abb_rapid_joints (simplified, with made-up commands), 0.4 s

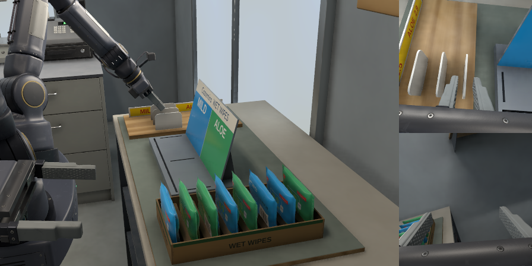R joints 66 -10 -42 138 82 90 38, 208 -457 301, 98 -19 -7, -20 -97 -14, 110. L joints 42 18 6 114 47 10 92, 463 430 115, 61 -1 -79, 0 -100 0, 24. Torso joints 504. Base. Camera 234 -1009 611, 23 90 -38, 97 -25 -2
T_ROB_R: MoveAbsJ [65.6,-10.2,-41.7,138.2,81.5,89.5,38.1], v10, fine, tool0;
T_ROB_R: g_MoveTo 110.0;
T_ROB_L: MoveAbsJ [42.3,17.8,5.9,114.3,46.7,10.3,92.0], v10, fine, tool0;
T_ROB_L: g_MoveTo 23.8;
Set_torso [503.8];
Set_base [0.0,0.0,0.0];

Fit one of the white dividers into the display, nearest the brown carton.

T_ROB_L: MoveAbsJ [51.0,29.0,18.6,110.1,51.9,0.9,83.5], v150, fine, tool0;
Set_base [-0.1,0.0,0.0];
